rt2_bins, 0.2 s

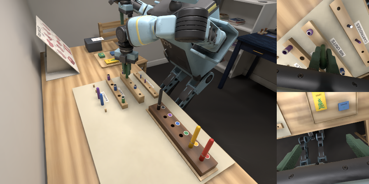R 340 -208 245, 0 0 -100, 0 -100 0, 110. L 472 84 91, 1 -1 -100, -64 77 -1, 14. Base. Camera 759 741 534, -38 -68 -63, -88 47 2

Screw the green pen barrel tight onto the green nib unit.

0 128 128 128 128 128 128 0 128 128 128 127 129 140 254 128 128 128
